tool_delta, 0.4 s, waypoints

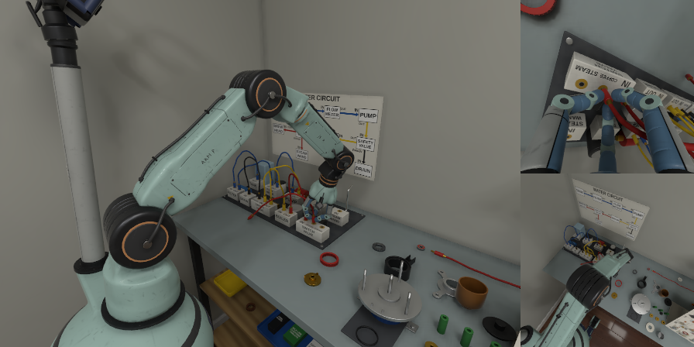R 164 512 839, -23 95 21, -61 -31 73, 13, tips 0 -14 145, 13 8 146, -12 9 146. Base. Camera 590, -2 38 93, 100 5 0

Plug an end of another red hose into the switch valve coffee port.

R501504490500500500499t500501500i499500500m501499500 B500500500
